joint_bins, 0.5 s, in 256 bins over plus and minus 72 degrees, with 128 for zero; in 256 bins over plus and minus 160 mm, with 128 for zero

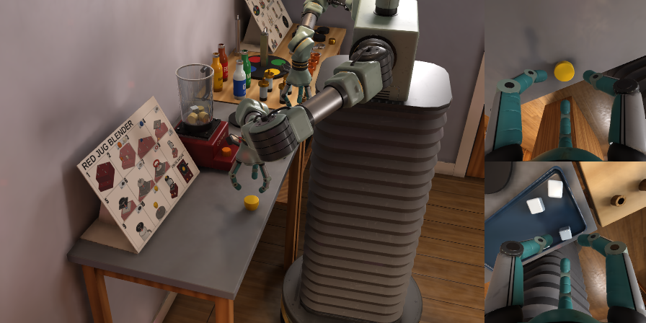R joints 88 60 -126 138 -144 79 35, 295 -279 80, 0 -1 -100, -89 -45 0, 46, tips 0 -31 146, 27 15 146, -27 15 146. L joints 76 60 -104 129 -139 89 -43, 348 272 90, 0 0 -100, 0 -100 0, 64, tips 0 40 146, 35 -20 147, -34 -20 146. Torso joints 464. Base. Camera 57 1598 1084, 19 -81 -56, -97 -23 0

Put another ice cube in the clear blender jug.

116 124 126 118 120 118 134 82 128 128 128 128 128 128 128 128 128 128 128 128 128 128 128 128 114 128 128 128 128 128 128 128 128 128 128 128 128 128
